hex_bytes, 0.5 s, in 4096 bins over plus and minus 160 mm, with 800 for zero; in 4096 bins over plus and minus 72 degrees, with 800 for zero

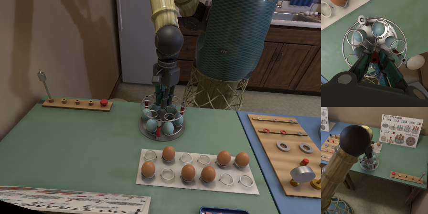R 39 421 568, 0 100 0, -71 0 71, 17. Base. Camera 541, 4 62 78, 100 -6 0

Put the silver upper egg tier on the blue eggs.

8017F7867800800800FF7800800800
